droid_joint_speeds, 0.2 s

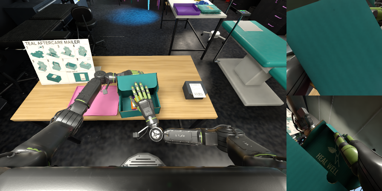R joints 33 26 -92 99 -80 -66 102, 454 22 906, 90 23 -38, 30 30 90, 29, tips 55 104 74, 27 142 97, 4 153 102, -18 145 97, -40 122 87. L joints 42 17 -31 54 115 -71 -94, 553 34 916, 10 -71 -70, -2 70 -71, 96, tips 15 17 120, 21 -110 121, 4 -111 123, -13 -112 119, -28 -107 100. Torso joints 472. Base. Head 0 54. Camera 96 0 1430, 58 0 -81, 0 -100 0

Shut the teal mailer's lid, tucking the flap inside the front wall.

[-0.14, 0.11, -0.03, 0.25, 0.13, 0.01, -0.15, 0.71, 0.000, 0.000, 0.000, -0.002, 0.007, -0.002, 0.000, 0.000, 0.000, 0.000, 0.000, 0.000, 0.000, 0.000, 0.000, -0.22, 0.12, 0.03, 0.42, -0.02, 0.21, -0.23, 0.00, 0.000, 0.000, 0.000, 0.000, 0.000, 0.000, 0.000, 0.000, 0.000, 0.000, 0.000, 0.000, 0.000, 0.000, 0.000, -0.002, 0.000, 0.000, 0.00, 0.00, 0.00]
